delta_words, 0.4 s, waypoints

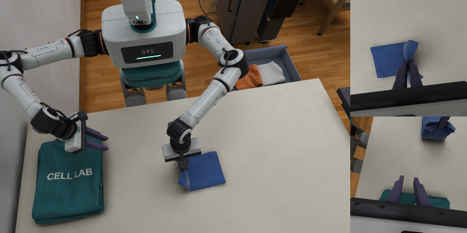R -288 880 340, 42 91 7, 16 0 -99, 30. L 17 952 267, 7 99 -16, -98 3 -22, 8. Base. Camera 1871, -2 89 46, 100 2 0

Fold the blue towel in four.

R right 0 tipaway 0 L right 36 up 5 away 8 tipnear 2 tipleft 11 close 2 B500500500
